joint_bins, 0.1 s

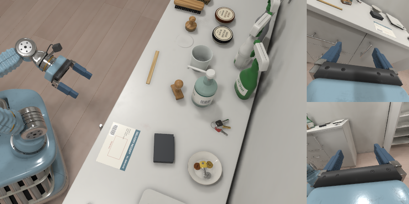R joints 13 -30 -17 114 58 76 86, 344 -293 9, 66 74 -13, 74 -67 1, 94. L joints 94 -58 -16 123 57 69 116, 128 453 4, 69 62 -37, 71 -68 19, 94. Torso joints 145. Camera 756 422 945, -43 23 -87, 39 92 5

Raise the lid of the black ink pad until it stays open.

128 128 129 126 128 128 130 255 128 128 129 127 128 128 129 255 135
